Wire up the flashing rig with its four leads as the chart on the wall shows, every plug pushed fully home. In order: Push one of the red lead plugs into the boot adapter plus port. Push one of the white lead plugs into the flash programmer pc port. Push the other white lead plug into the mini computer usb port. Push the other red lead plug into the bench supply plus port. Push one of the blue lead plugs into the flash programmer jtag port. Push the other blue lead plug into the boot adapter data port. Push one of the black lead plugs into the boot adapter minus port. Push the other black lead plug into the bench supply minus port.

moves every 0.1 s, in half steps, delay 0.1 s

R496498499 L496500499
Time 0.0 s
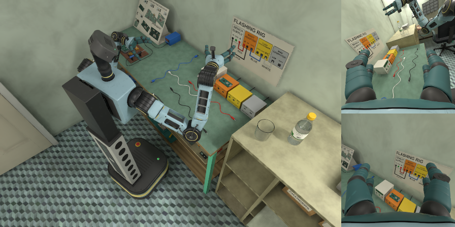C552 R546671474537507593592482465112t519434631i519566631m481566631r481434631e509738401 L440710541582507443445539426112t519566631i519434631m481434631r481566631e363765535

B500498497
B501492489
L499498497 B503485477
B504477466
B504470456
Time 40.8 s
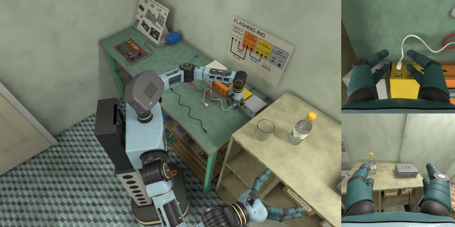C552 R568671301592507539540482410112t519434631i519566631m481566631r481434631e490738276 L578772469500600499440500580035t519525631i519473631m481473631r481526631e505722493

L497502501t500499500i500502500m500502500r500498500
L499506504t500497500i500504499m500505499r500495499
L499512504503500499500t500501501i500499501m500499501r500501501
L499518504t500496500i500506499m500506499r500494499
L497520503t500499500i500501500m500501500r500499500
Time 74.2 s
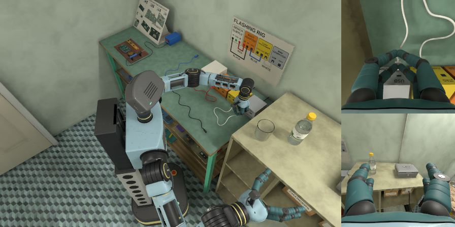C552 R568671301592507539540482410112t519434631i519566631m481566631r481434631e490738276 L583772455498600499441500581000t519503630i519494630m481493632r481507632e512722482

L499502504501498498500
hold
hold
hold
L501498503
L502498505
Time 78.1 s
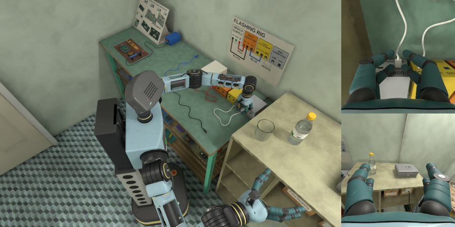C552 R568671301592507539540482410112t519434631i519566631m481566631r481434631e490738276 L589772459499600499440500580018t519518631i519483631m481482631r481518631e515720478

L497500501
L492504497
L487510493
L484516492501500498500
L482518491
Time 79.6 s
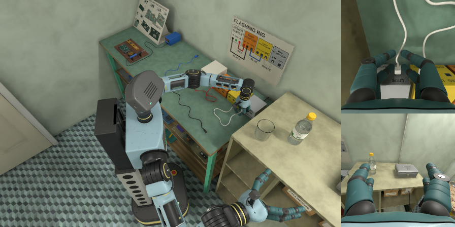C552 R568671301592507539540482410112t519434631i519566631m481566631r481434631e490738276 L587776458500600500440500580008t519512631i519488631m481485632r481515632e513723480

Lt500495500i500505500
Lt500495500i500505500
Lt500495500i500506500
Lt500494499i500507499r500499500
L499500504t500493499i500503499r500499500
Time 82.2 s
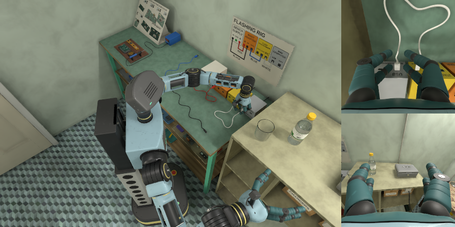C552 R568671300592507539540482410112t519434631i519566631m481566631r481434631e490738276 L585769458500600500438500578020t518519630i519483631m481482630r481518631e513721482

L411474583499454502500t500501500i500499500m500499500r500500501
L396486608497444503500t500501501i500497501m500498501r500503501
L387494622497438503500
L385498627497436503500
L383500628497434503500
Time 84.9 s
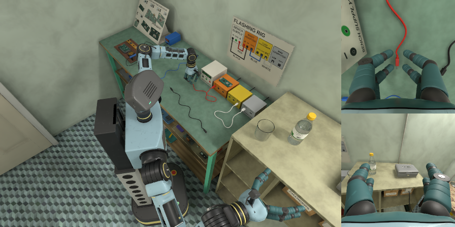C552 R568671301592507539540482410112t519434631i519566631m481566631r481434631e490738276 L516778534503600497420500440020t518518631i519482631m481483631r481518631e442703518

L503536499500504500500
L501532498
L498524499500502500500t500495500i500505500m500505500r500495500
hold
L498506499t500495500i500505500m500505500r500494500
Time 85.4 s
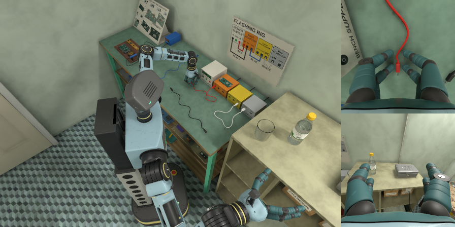C552 R568671301592507539540482410112t519434631i519566631m481566631r481434631e490738276 L517784533502600497419500441015t518516631i519484631m481485631r481516631e445704518

Lt500495500i500505500m500505500r500494500
Lt500495500i500505500m500505500r500494500
Lt500495500i500505500m500501500r500494500
Lt500495500i500505500m500499500r500499499
Lt500495500i500505500
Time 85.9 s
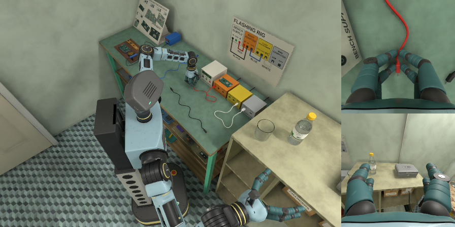C552 R568671301592507539540482410112t519434631i519566631m481566631r481434631e490738276 L516784533502600497419500441000t518508631i519492631m481488632r481512632e445704519

Lt500494500i500506500
L500500500t500494499i500507499
L498496499t500497498i500504498m500503499r500497499
L498486499t500488494i500517491m500516494r500484494
L498474499500502500500t500481489i500528483m500527486r500473486
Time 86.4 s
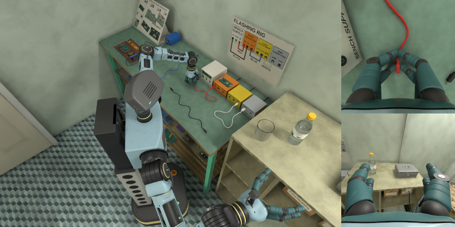C552 R568671301592507539540482410112t519434631i519566631m481566631r481434631e490738276 L517784533502600497419500441000t518505632i519493633m481488631r481512631e445705519

L501460496500512500500t500476485i500534475m500533479r500467479
L505450491498524499500i500534476
L510444484498542499500t500478486
L516440478498558499500
L517440474498570499500
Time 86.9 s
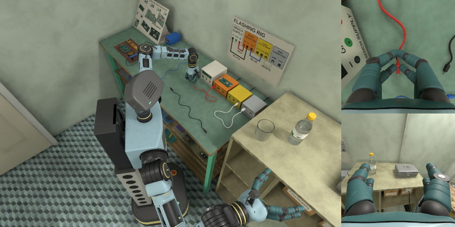C552 R568671301592507539540482410112t519434631i519566631m481566631r481434631e490738276 L518776532502600496411500454000t518503631i519494632m481490631r481510631e444703518

L521442471498576499500
L522450467496576499500
L526462462496576501500
L532478456497576501500
L536490453497576501500
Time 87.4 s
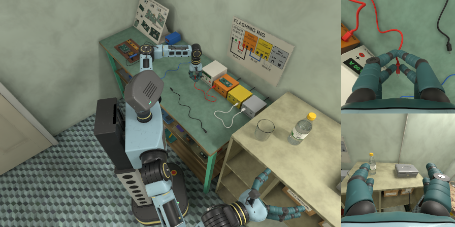C552 R568671301592507539540482410112t519434631i519566631m481566631r481434631e490738276 L522766526500600494400500505000t518503631i519494632m481490631r481510631e446704519

L536502451497574501500
L536512453498574499500
L532522463498570499500
L529530476497568501500
L528536493497562501500
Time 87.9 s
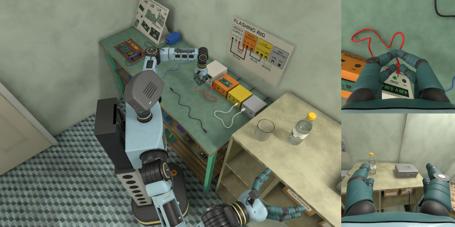C552 R568671301592507539540482410112t519434631i519566631m481566631r481434631e490738276 L530768517496600494416500553000t518503631i519494632m481490631r481510631e455709519

L526536505497556501500
L520532509498544499500
L512524508500532500500
hold
L501506503
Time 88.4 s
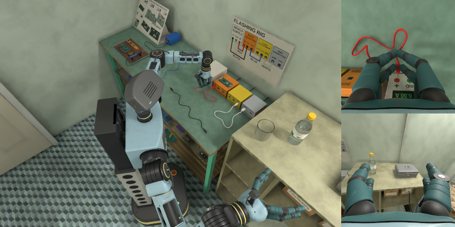C552 R568671301592507539540482410112t519434631i519566631m481566631r481434631e490738276 L534774518492600494438500578000t518503631i519494632m481490631r481510631e462714518

hold
hold
hold
L502498501
L503498503500502500500
L506498506500504500500
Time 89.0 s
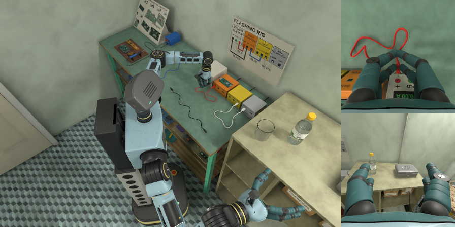C552 R568671301592507539540482410112t519434631i519566631m481566631r481434631e490738276 L535774518492600494439500579000t518503631i519494632m481490631r481510631e462715518

L510500508500506500500
L512500508
L514498509
L513498511
L515498512
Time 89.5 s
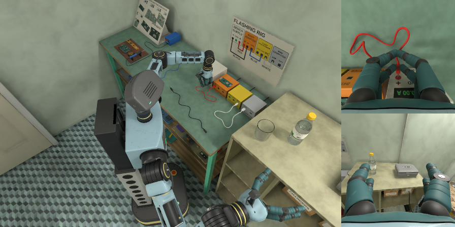C552 R568671301592507539540482410112t519434631i519566631m481566631r481434631e490738276 L537774520492600494442500581000t518503631i519494632m481490631r481510631e465716518

L517498512
L518498515
L517500512
L514500514501500498500
hold
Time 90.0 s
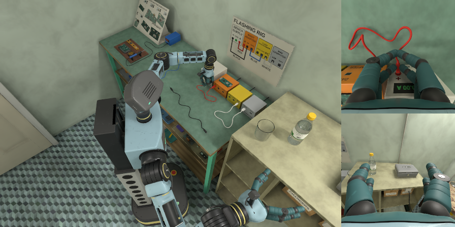C552 R567671300592507539540482410112t519434631i519566631m481566631r481434631e490738276 L540774522491599494442500581000t518503631i519494632m481490631r481510631e468717517

hold
L506500506
hold
hold
L501500503t500479487i500533477m500531480r500469480
L498498499t500486491i500524484m500523486r500477486
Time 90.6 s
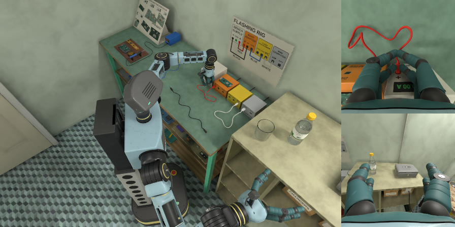C552 R567671300592507539540482410112t519434631i519566631m481566631r481434631e490738276 L540774522492599494442500581000t518503631i519494632m481490631r481510631e469718516

L498498499t500502498i500505495m500507496r500493496
Lt500513500i500490499m500494500r500506500
L498494499t500514501i500488500m500492500r500508500
L495486496t500510501m500492500r500508500
L487474493m500495500r500504500
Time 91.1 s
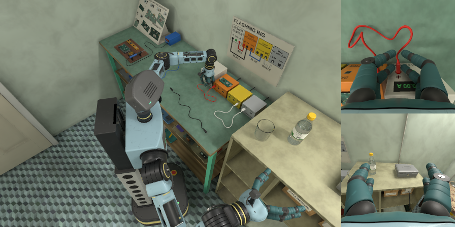C552 R568671301592507539540482410112t519434631i519566631m481566631r481434631e490738276 L540774522492600494442500581014t518516631i519486631m481485631r481516631e469717517

L479460493t500503500i500495500m500496500r500504500
L466442501500498500500
L454428518500494500500
L437420548500490500500
L422420577500484500500
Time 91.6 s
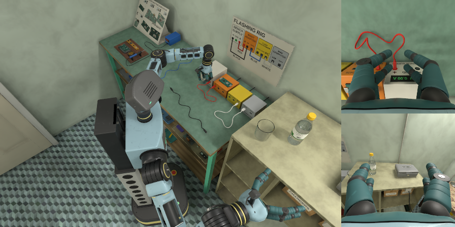C552 R568671301592507539540482410112t519434631i519566631m481566631r481434631e490738276 L535764523493600495440500580024t518520631i519480631m481480631r481521631e464714518

L407438601501480498500
L398460615501474498500
L392478625503472499500
L389488629503470499500e440472496
L389492630504468499500e451480494
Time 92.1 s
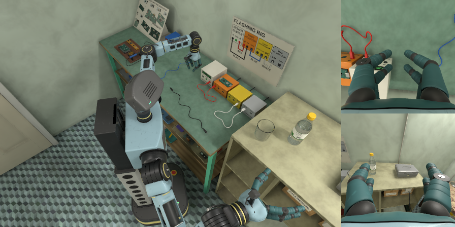C552 R568671301592507539540482410112t519434631i519566631m481566631r481434631e490738276 L516754544495600494428501570024t518520631i519480631m481479631r481521631e449705519

L388494632505468498500e465488496
L386496632504468499500
L386496632504468499500
L389496629504468499500
L396496622507470498500
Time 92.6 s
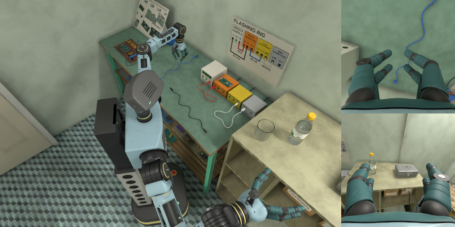C552 R568671301592507539540482410112t519434631i519566631m481566631r481434631e490738276 L494753571498600495415501552024t518520631i519480631m481479631r481521631e443703518

L414498599506476500500
L436500573504482499500
L461502539
hold
L492500506
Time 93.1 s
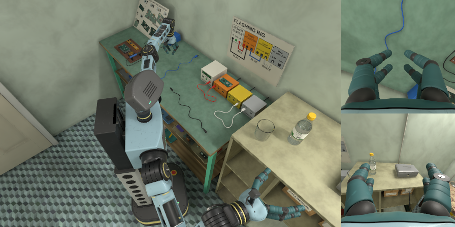C552 R568671301592507539540482410112t519434631i519566631m481566631r481434631e490738276 L480753588500600496408502540025t518520631i519480631m481479631r481521631e451706519

hold
hold
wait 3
L499498497
hold
L499498497
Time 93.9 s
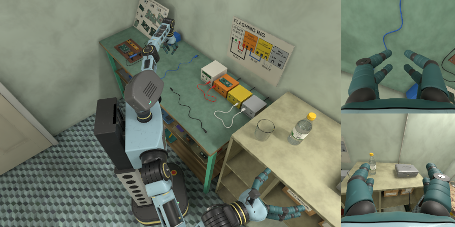C552 R568671301592507539540482410112t519434631i519566631m481566631r481434631e490738276 L479753588499600497408501540025t518520631i519480631m481479631r481521631e452706519

hold
L499498497
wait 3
B496504495
B489511486
B481519476
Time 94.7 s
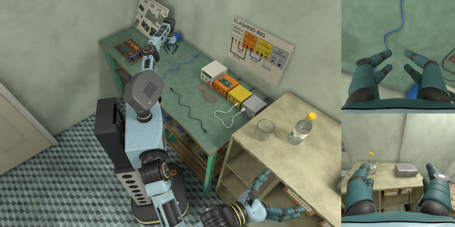C552 R566671300592508538539483409112t519434631i519566631m481566631r481434631e489738276 L481753588499600497409500540025t518520631i519480631m481479631r481521631e452706520

B474527467
B468534458
B463539452
B459543447
B457547443
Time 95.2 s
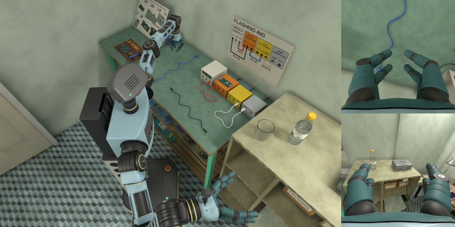C552 R533671299597507524525482405112t519434631i519566631m481566631r481434631e457738285 L492753597499600497416501554025t518520631i519480631m481479631r481521631e453706531

B456549440
B456549440
B457547443
B459544446
B463539451
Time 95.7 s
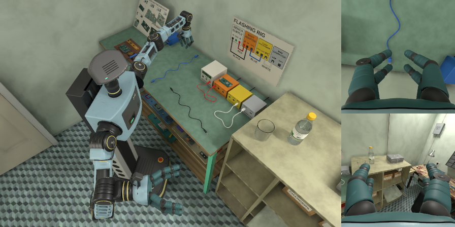C552 R486671307600507502503482402112t519434631i519566631m481566631r481434631e409738309 L511753606498600497429501571025t518520631i519480631m481479631r481521631e459706550

B468534458
B474528466
B480520475
B488512484
hold
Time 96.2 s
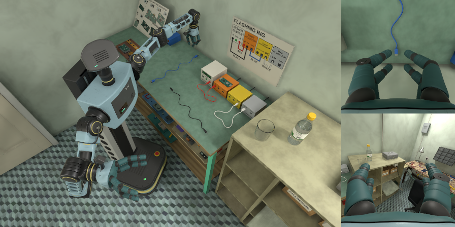C552 R458670316599507489490482402112t519434631i519566631m481566631r481434631e380738331 L523754609498600497439501580025t518520631i519480631m481479631r481521631e465706562

hold
hold
hold
hold
hold
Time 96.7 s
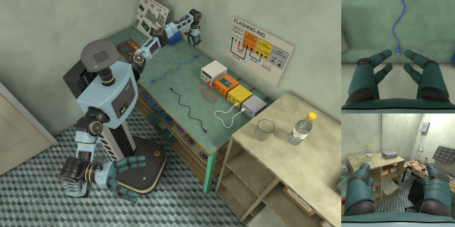C552 R458671315599507488490482402112t519434631i519566631m481566631r481434631e378738332 L524753608498600498440501580025t518520631i519480631m481479631r481521631e465706562

hold
hold
hold
hold
hold
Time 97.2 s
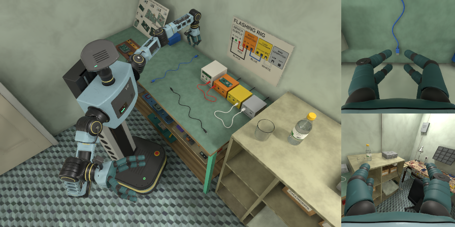C552 R458671315599507488490482402112t519434631i519566631m481566631r481434631e378738332 L524753608498600498440501580025t518520631i519480631m481479631r481521631e465706562

hold
hold
L498500499
L498512499
L498528499
L498554499
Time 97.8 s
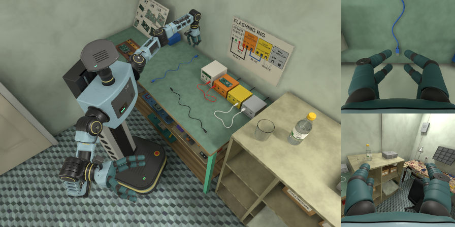C552 R458671316599507488490482402112t519434631i519566631m481566631r481434631e378738332 L524754609498600498440500580025t518520631i519480631m481479631r481521631e465706562

L500578500
L500594500500500500500
L500596500
L498582499
L498560499
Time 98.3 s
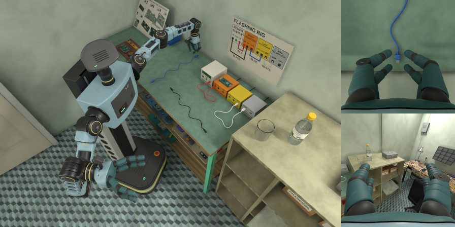C552 R458671316599507488490482402112t519434631i519566631m481566631r481434631e378738332 L524771608497600498440500580024t518520631i519480631m481479631r481521631e466709562

L498534499
L498516499
hold
hold
hold
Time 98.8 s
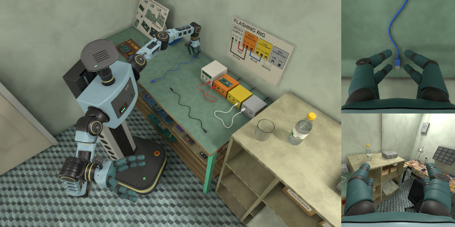C552 R458671316599507488490482402112t519434631i519566631m481566631r481434631e378738332 L524777608497600498440500580024t518520631i519480631m481479631r481521631e467712561

L499508497
L499518497502500501500
L501528498
L501534498
L499530497
L498524499t500495500i500505500m500504500r500495500
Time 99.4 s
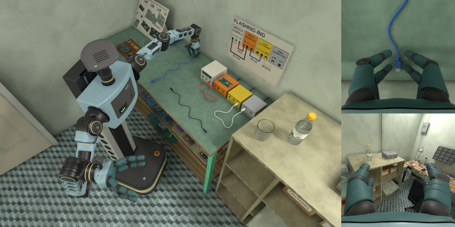C552 R457671316599507488490482402112t519434631i519566631m481566631r481434631e378738332 L524781608497600498440500580024t518520631i519480631m481479631r481521631e469713560

hold
Lt500495500m500504500
Lt500495500i500505500m500504500r500495500
Lt500495500i500505500m500504500r500495500
Lt500495500i500505500m500504500
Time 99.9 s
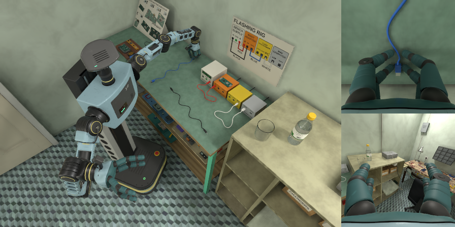C552 R458671316599507488490482402112t519434631i519566631m481566631r481434631e378738332 L525785608497600498440500580013t518514631i519485631m481484631r481516631e470715559

Lt500495500i500505500m500499500r500501500
Lt500495500i500505500m500499500r500501500
Lt500495500i500505500
Lt500495500i500505500
Lt500494500i500506500
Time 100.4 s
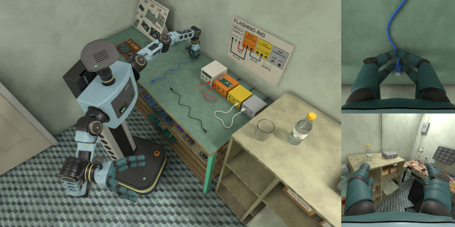C552 R458671316599507488490482402112t519434631i519566631m481566631r481434631e378738332 L525784608497600498440499580000t518507632i519491631m481484631r481515631e470715559

Lt500494499i500507499
L498494499i500508499
L498488499t500492496i500511495m500507498r500492497
L496478499t500484491i500523487m500520491r500479491
L486468491t500477485i500533477m500530483r500470483
